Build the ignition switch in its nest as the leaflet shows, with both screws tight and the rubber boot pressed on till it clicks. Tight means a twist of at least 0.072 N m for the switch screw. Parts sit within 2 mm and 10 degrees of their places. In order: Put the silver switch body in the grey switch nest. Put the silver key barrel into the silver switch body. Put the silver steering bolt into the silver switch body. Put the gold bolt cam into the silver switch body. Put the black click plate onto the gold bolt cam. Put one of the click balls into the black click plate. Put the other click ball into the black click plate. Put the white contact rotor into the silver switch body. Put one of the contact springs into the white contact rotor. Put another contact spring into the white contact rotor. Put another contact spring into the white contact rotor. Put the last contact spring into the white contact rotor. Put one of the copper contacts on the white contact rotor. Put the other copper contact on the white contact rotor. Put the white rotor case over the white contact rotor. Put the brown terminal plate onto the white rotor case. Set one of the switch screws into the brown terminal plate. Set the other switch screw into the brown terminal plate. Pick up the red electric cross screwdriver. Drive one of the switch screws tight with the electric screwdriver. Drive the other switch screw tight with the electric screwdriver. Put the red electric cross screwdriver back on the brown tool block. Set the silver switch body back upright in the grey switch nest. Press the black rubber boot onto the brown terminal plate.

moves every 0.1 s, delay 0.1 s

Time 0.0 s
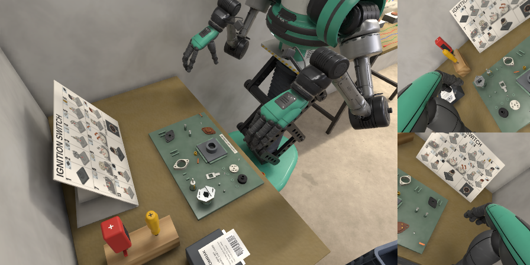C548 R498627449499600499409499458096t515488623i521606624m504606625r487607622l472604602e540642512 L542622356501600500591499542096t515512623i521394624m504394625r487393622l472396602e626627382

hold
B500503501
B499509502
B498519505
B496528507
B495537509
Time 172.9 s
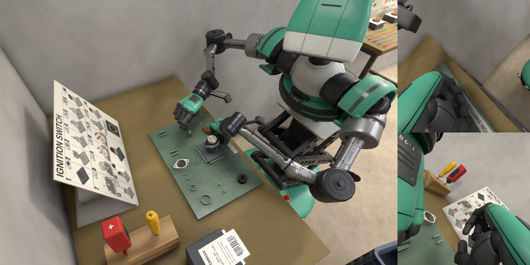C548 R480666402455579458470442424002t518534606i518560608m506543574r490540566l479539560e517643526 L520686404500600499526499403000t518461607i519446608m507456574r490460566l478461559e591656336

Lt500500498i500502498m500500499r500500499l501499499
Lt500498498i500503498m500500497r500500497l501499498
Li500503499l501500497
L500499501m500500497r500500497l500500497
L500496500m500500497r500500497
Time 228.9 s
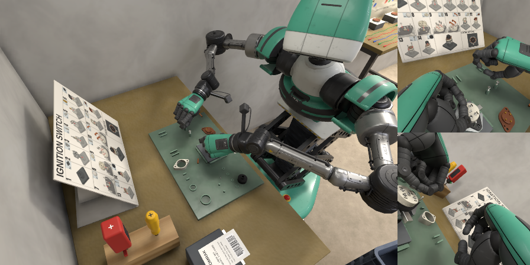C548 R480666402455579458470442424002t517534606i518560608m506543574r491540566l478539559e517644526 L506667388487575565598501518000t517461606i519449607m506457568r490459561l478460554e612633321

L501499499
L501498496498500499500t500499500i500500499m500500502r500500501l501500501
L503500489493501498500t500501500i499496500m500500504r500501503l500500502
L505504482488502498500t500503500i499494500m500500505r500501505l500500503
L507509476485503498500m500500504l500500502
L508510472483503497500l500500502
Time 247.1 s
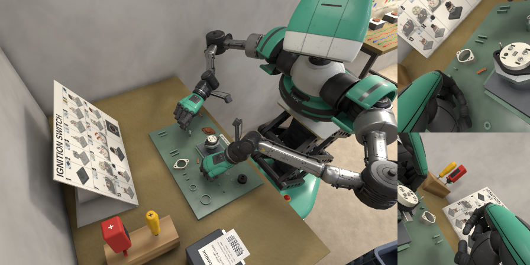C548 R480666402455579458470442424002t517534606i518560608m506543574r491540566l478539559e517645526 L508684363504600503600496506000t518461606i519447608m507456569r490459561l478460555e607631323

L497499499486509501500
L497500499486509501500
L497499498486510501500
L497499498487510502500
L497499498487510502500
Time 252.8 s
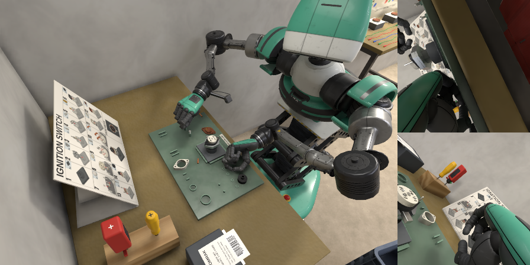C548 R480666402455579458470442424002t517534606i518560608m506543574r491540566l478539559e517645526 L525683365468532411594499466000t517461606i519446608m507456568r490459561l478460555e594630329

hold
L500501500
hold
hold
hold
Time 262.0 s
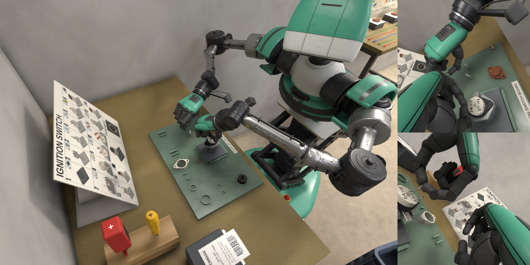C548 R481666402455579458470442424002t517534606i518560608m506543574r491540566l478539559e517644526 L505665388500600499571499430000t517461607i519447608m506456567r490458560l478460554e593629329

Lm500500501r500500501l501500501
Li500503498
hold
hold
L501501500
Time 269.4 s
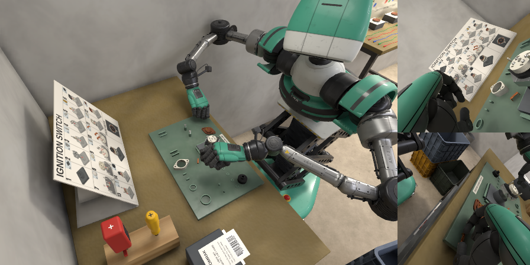C548 R497686439493600495555500416007t517530606i518562607m506543574r490540565l479539559e522635534 L502667359441578481581557486002t517466606i518440607m506456574r490460566l479460559e623645320

Rt501503499i501497499m500500497r500500497
Rt500503499i500496499m500500497r500500497l500500497
R501498500i501496499m500500497r500500497
R500497500m500500497r500500497l500500498
R500494500m500500497l500501498
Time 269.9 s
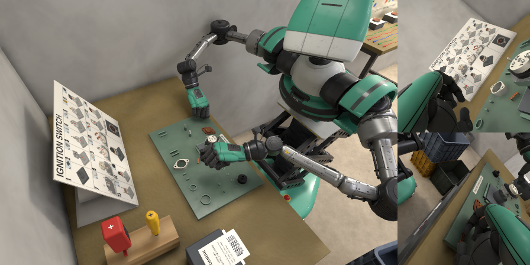C548 R497685439493600495555500416007t518531607i518562608m507543569r490540560l479539555e522635534 L502667359441578481581557486002t517466606i518440607m506456574r490460566l479460559e623645320

R500492500
R500492500m500500497r500501498l500501498
hold
hold
Rm500501499r499502499
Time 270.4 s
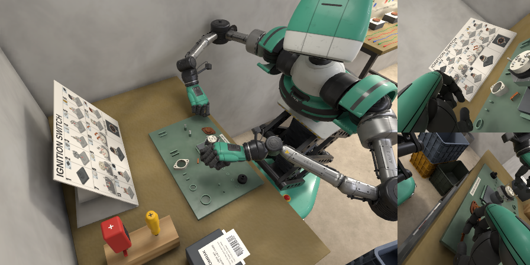C548 R497683439493600495555500416007t518531607i518562608m507544564r490542557l478541552e522635534 L502667359441578481581557486002t517466606i518440607m506456574r490460566l479460559e623645320

hold
R501499499
R502496492
R503493484500501500500
R505488472500502500500
R507483461500503500500
R508479452500504501500e479494466
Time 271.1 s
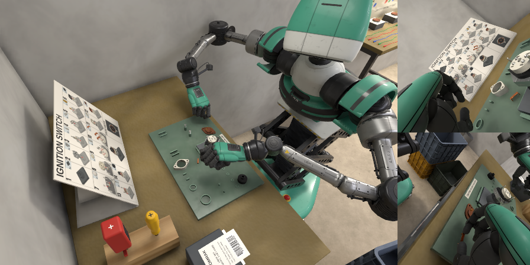C548 R498679431493600496553500415007t518531607i518562608m507544564r490542557l478541552e516635527 L502667359441578481581557486002t517466606i518440607m506456574r490460566l479460559e623645320

R509477448499504501500e479492461
R509476446499505501500e480491457
R509476446499505500500e483491455 L500500500
R509476447500505500500e486489453
R509477450499504500500e490488455
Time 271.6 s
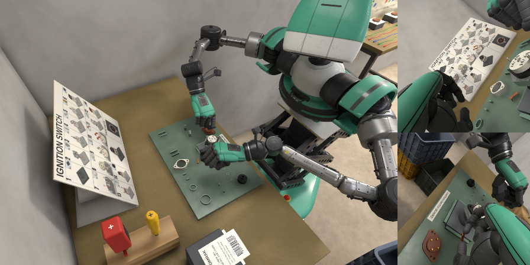C548 R502668404493600496546500411007t518531607i518562608m507544564r490542557l478541552e507630505 L502667359441578481581557486002t517466606i518440607m506456574r490460566l479460559e623645320

R508487459499503500500e494492464
R504495471499502501500
R502505485
R501510495
R500509500
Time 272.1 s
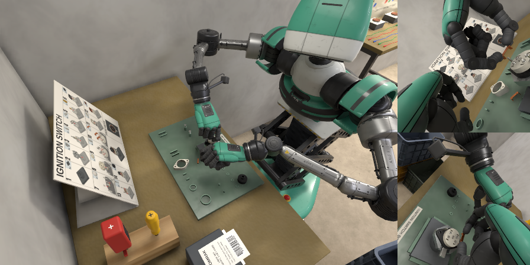C548 R505664389492600496543500410007t518531607i518562608m507544564r490542557l478541552e505628493 L502667359441578481581557486002t517466606i518440607m506456574r490460566l479460559e623645320

hold
R500500501
hold
hold
R500500500500501499500
R500501500499502499500
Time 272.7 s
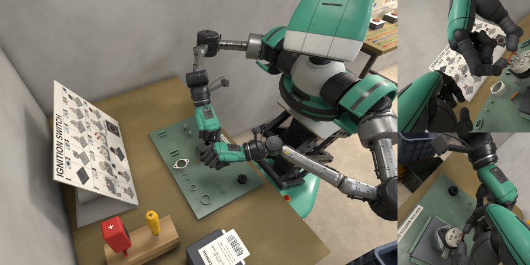C548 R505666389492600496543500410007t518531607i518562608m507544564r490542557l478541552e505629493 L502667359441578481581557486002t517466606i518440607m506456574r490460566l479460559e623645320

R501502500
R501503501
R501503501
R500503500
hold
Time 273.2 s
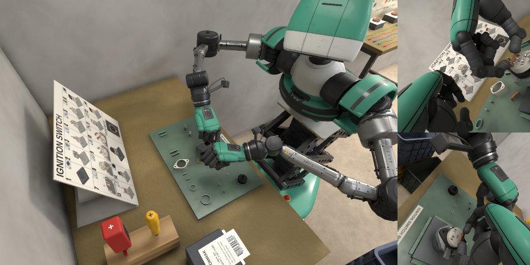C548 R505667389493600495541498409007t518531607i518562608m507544564r490542557l478541552e505630494 L502667359441578481581557486002t517466606i518440607m506456574r490460566l479460559e623645320

hold
hold
R501499500500497500500
R501499500500495500500
R500500499500494500500
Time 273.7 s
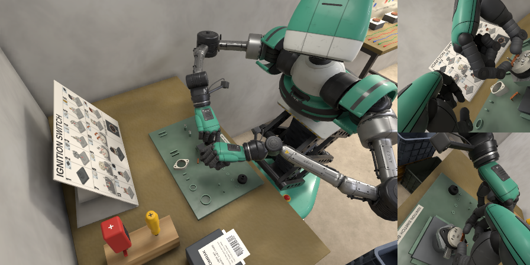C548 R505667389493600495544498410007t518531607i518562608m507544564r490542557l478541552e505630493 L502667359441578481581557486002t517466606i518440607m506456574r490460566l479460559e623645320

R500500499500494500500
hold
hold
hold
Rt500501499i500498499
Rt501500500i500499500
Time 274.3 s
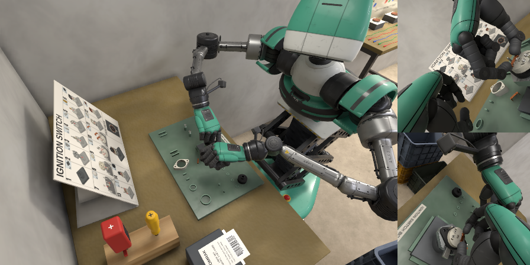C548 R505668388493600494549498413007t518531607i518562608m507544564r490542557l478541552e505631492 L502667359441578481581557486002t517466606i518440607m506456574r490460566l479460559e623645320

Rt500499500i500501500
Rt500498500i500502500
Rt500497500i500503500
Rt500499500m500499504r500498503l500499503
Ri499502500m500499507r500497504l500499504
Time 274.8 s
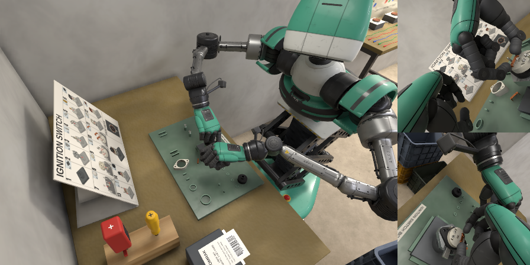C548 R505668388493600494549498413011t518528607i518564608m507544564r490542557l478541552e505631492 L502667359441578481581557486002t517466606i518440607m506456574r490460566l479460559e623645320

Rm500499507r500499506l500499503
Rm500500505
Rm500500503r500501503l501500502
Rr500500502
Rr500500502
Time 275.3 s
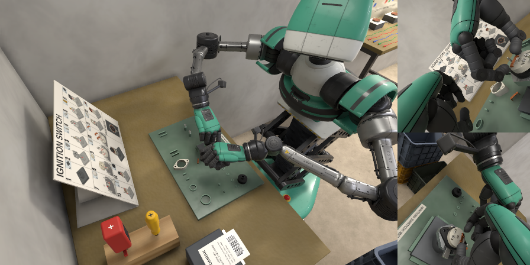C548 R505668388493600494549498413010t518529607i517566608m507543574r490540566l479539558e505631492 L502667359441578481581557486002t517466606i518440607m506456574r490460566l479460559e623645320

Rl500500502
R500498501t499503500i500497500 Lt500503500i499497500
R499492501t500505500i501495500 L500500501501503499500t500506500i499495500
R497486502t500504500i501495500 L499501502501505497500t500505500
R493487504498503499500 L498502502501509496500
R489492507496507499500t500498499i500499499 L498504504502512495500
R490496507493511498500t500500498i500497498m500500499r500500498l501500499 L498505504502515493500
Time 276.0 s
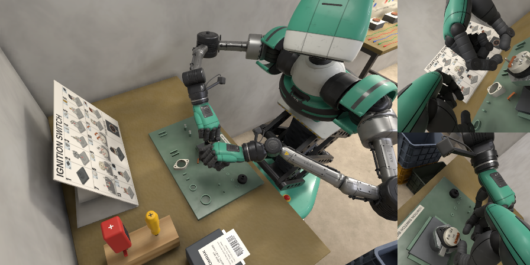C548 R504664389494600494548498412003t518533607i518560608m507543574r490540566l478539559e505630493 L502668360443581486581555481010t517471606i518435608m506456574r490460566l479460559e623643319

R492498506491514498500t500501500i500499500m500500501r500499500l501500500e503501525 L497504505502517492500
R492501506490515499500t500501500i500498500m500501500r500500499 L496503505502518492500
R489502508490515500500t500501501i500501501m500501501r500500501 L496504505501517492500
R487502509490515500500 L496503505500517492500e485490503
R486503509490516500500 L496505506500518492500
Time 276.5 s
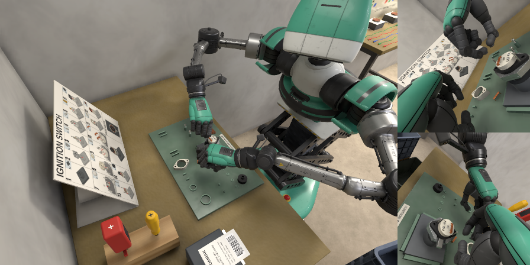C548 R498663392492597479524481405003t518534606i518559608m507544574r490540566l479539559e508632508 L500671364453588504579543456010t517471606i518435608m506456574r490460566l479460559e618632319

R487503509490516501500 L496505507500518492500
R487503509490516502500 L496505507499518492500
R487503509490516503500 L496505508499519492500
R487503509490516503500 L496506508498519492500
R487502508490515503500 L495505508497519492500
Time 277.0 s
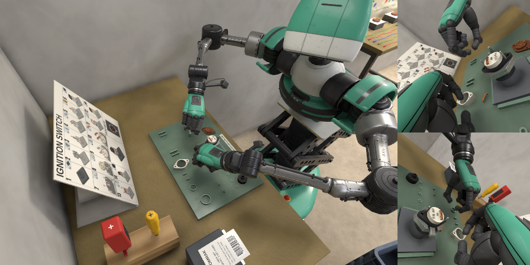C548 R491664397482592466498465406003t518534607i518560608m507544574r490540566l479539559e512633519 L499674368470594516566533432010t517471606i518435608m506456574r490460566l479460559e607638323

R488502508490515504500 L495505508497518493500
R488503508491516505500 L496505508496518493500
R488503508491516505500 L496506507496518493500e469496517
R489502507492514505500 L495504507495518493500
R490502507493513505500 L495505508495518494500
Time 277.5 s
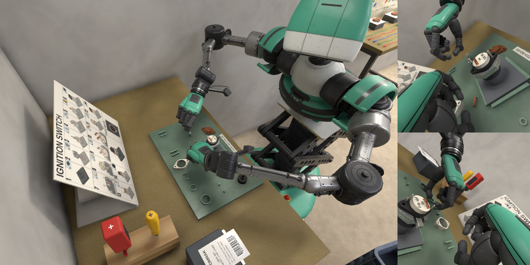C548 R484665400465584458477449417003t518534607i518560608m507544574r490540566l479539559e516639525 L497677372487598517544521413010t517471606i518435608m506456574r490460566l479460559e591637331

R492501505494510505500 L496506509494518494500
R494500503496507504500 L496506508493518494500
R497500501498504502500 L496505508493518495500
L496505508493518495500
L496505508494516496500
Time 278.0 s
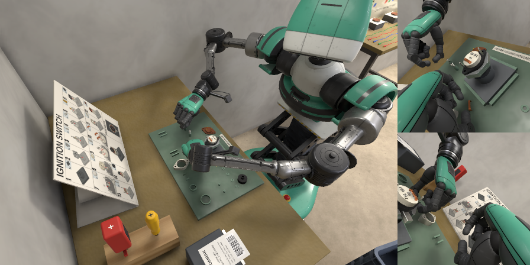C548 R480666402455579458470442424003t518534607i518560608m507544574r490540566l479539559e517642526 L495680376501600509515509402010t517471606i518435608m506456574r490460566l479460559e576635345

L497504507494514497500
L498505505495511498500
L499506503496507499500
L500505502
R500499500
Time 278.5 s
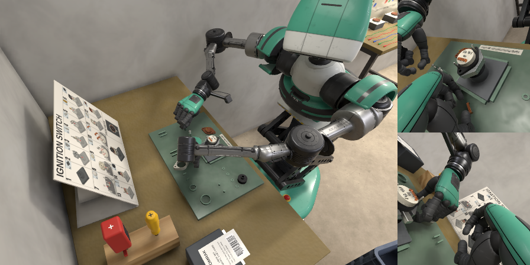C548 R481666402455579458470442424003t518534607i518560608m507544574r490540566l479539559e517642526 L494683378506600500496501400010t517471606i518435608m506456574r490460566l479460559e569635356

L500500500500500500500
hold
hold
hold
L500503500
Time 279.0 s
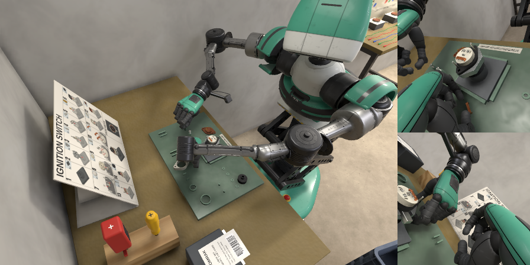C548 R480666402455579458470442424003t518534607i518560608m507544574r490540566l479539559e517642526 L494683378507600500495500400010t517471606i518435608m506456574r490460566l479460559e569635356

L500506500500501500500
L500508500
L500507500
hold
L501501500
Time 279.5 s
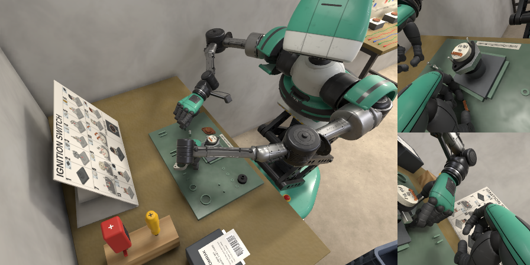C548 R480666402455579458470442424003t518534607i518560608m507544574r490540566l479539559e517642526 L494686378507600500494500400010t517471606i518435608m506456574r490460566l479460559e568636357

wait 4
L500499501
hold
hold
hold
Lt500495500i500505500
hold
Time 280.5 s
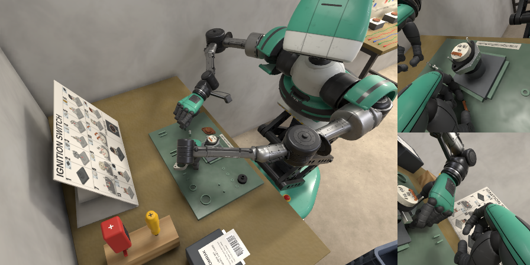C548 R480666402455579458470442424003t518534607i518560608m507544574r490540566l479539559e517642526 L494686378507600500495500400009t517470606i518436608m506456574r490460566l479460559e568636357

Li501505500
L501500500t500501499i500501499
Lt501498498i501503498m500500498r500500498l500500498
Lm500500497r500500497
Lt500496499i500503499m500500497r500500497l500500497
